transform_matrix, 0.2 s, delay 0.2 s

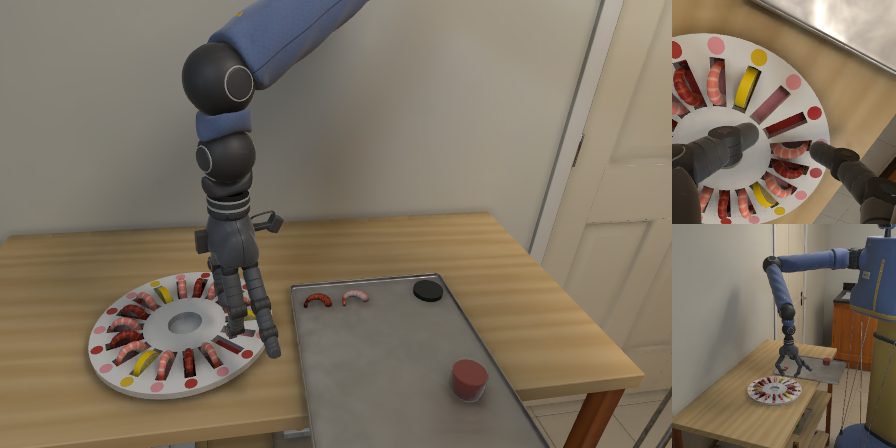R 728 -55 83, 2 5 -100, -85 53 1, 93, tips 0 -35 175, 15 124 157, -15 37 178. Base. Camera 343 381 567, 37 -79 -49, -89 -45 3
matrix: -0.534 -0.845 0.020 0.728 -0.844 0.534 0.047 -0.055 -0.051 0.009 -0.999 0.083; gripper: 0.093; thumb: 0.000 -0.035 0.175; index: 0.015 0.124 0.157; middle: -0.015 0.037 0.178
base: 0.000 0.000 0.000

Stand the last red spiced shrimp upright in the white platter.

matrix: -0.873 -0.294 -0.389 0.705 -0.306 0.952 -0.034 -0.117 0.380 0.090 -0.921 0.089; gripper: 0.094; index: 0.015 0.127 0.156
base: 0.000 0.000 -0.001
